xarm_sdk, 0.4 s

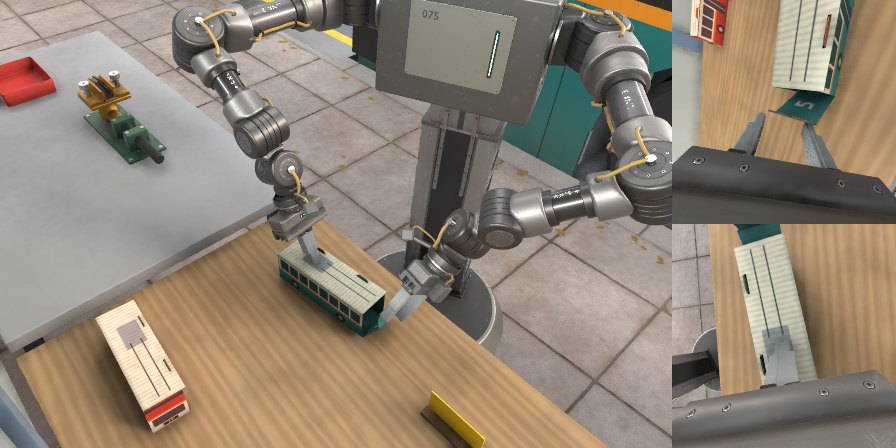R 519 -141 890, 13 41 -90, 96 -30 1, 0. L 577 67 883, 53 -41 -75, -70 30 -65, 51. Base. Camera 1218 244 1741, -66 -31 -69, -43 90 0
right.set_servo_cartesian([519.0, -140.9, 890.4, 179.6, -25.5, 72.9])
right.set_gripper_position(0)
left.set_servo_cartesian([577.1, 66.6, 883.1, -138.8, -7.1, -119.5])
left.set_gripper_position(392)
base.move(0.0, 0.0, 0.0)

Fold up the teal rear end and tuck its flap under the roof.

right.set_servo_cartesian([518.3, -142.1, 882.4, 179.9, -24.9, 72.8])
right.set_gripper_position(4)
left.set_servo_cartesian([572.8, 52.1, 875.4, -136.7, 0.0, -133.5])
